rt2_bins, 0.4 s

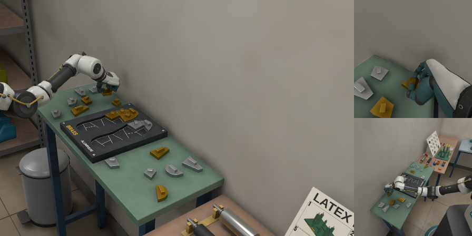R 647 -378 56, 22 27 -94, 88 -47 7, 6, tips 18 31 107, 18 61 108, 7 43 64, -10 41 58, -21 40 52. Base. Camera -680 -1198 829, 81 29 -50, 37 -92 7

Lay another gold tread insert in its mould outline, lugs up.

0 87 89 135 129 128 49 255 128 128 128 128 128 128 128 130 128 128 129 127 128 129 127 128 128 128
